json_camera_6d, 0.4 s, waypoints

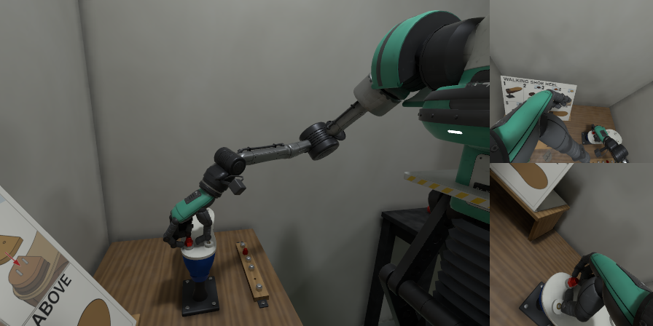R -130 197 558, -2 97 26, -92 8 -38, 13, tips 17 27 107, 17 67 108, 7 43 72, -10 40 63, -22 39 57. L -33 -203 186, -15 48 86, 86 -37 35, 96, tips 15 12 123, 21 -106 124, 4 -106 125, -13 -107 122, -28 -104 102. Base. Camera 494, 2 -97 -24
{"right": {"position": [-0.130, 0.197, 0.558], "rotation": [0.387, 0.247, -0.888, -0.922, 0.085, -0.378], "gripper": 0.013, "thumb": [0.017, 0.027, 0.107], "index": [0.017, 0.067, 0.108], "middle": [0.007, 0.043, 0.072], "ring": [-0.010, 0.040, 0.063], "little": [-0.022, 0.039, 0.057]}, "left": {"position": [-0.033, -0.203, 0.186], "rotation": [-0.487, -0.795, 0.363, 0.861, -0.367, 0.352], "gripper": 0.096, "thumb": [0.015, 0.012, 0.123], "index": [0.021, -0.106, 0.124], "middle": [0.004, -0.106, 0.125], "ring": [-0.013, -0.107, 0.122], "little": [-0.028, -0.104, 0.102]}, "base": [0.000, 0.000, 0.000]}

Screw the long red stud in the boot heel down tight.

{"right": {"position": [-0.133, 0.196, 0.556], "rotation": [0.911, 0.120, -0.394, -0.412, 0.218, -0.885], "gripper": 0.012, "thumb": [0.017, 0.027, 0.107], "index": [0.017, 0.066, 0.108], "middle": [0.006, 0.044, 0.075], "ring": [-0.010, 0.040, 0.066], "little": [-0.021, 0.039, 0.059]}, "left": {"position": [-0.034, -0.203, 0.186], "rotation": [-0.487, -0.794, 0.363, 0.861, -0.367, 0.352], "gripper": 0.096, "thumb": [0.015, 0.012, 0.123], "index": [0.021, -0.106, 0.124], "middle": [0.004, -0.106, 0.125], "ring": [-0.013, -0.107, 0.122], "little": [-0.028, -0.104, 0.102]}, "base": [0.000, 0.000, 0.000]}
